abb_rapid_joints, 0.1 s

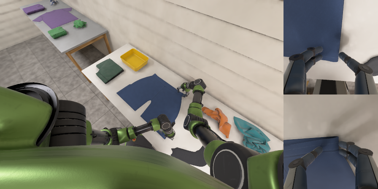R joints 12 26 62 39 -77 103, 645 -271 827, 0 0 -100, -50 -87 0, 41, tips 0 -30 145, 12 29 146, -12 29 146. L joints -60 -3 101 35 -77 118, 227 -154 827, 0 0 -100, -50 -87 0, 42, tips 0 30 145, 12 -29 147, -12 -29 147. Torso joints 677. Base. Camera 97 13 1665, 47 11 -88, 22 -97 0
T_ROB_R: MoveAbsJ [11.9,26.0,62.4,38.8,-77.0,102.9], vmax, fine, tool0;
T_ROB_R: g_MoveTo 41.4;
T_ROB_R: Set_thumb [0.0,-30.0,145.3];
T_ROB_R: Set_index [11.5,28.6,146.1];
T_ROB_R: Set_middle [-11.5,28.6,146.1];
T_ROB_L: MoveAbsJ [-60.0,-3.3,101.0,34.9,-77.2,118.5], vmax, fine, tool0;
T_ROB_L: g_MoveTo 41.8;
T_ROB_L: Set_thumb [0.0,30.1,145.4];
T_ROB_L: Set_index [11.5,-28.9,146.8];
T_ROB_L: Set_middle [-11.5,-28.9,146.8];
Set_torso [677.4];
Set_base [0.0,0.0,0.0];

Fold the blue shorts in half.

T_ROB_R: MoveAbsJ [11.8,26.2,61.3,39.0,-76.3,102.4], vmax, fine, tool0;
T_ROB_R: g_MoveTo 42.3;
T_ROB_R: Set_thumb [0.0,-30.5,145.2];
T_ROB_R: Set_index [11.5,28.9,146.2];
T_ROB_R: Set_middle [-11.5,28.9,146.2];
T_ROB_L: MoveAbsJ [-60.0,-3.4,100.2,34.9,-76.6,118.1], vmax, fine, tool0;
T_ROB_L: g_MoveTo 41.6;
T_ROB_L: Set_thumb [0.0,29.8,146.2];
T_ROB_L: Set_index [11.5,-28.8,146.9];
T_ROB_L: Set_middle [-11.5,-28.8,146.9];
Set_base [0.0,-0.1,0.0];
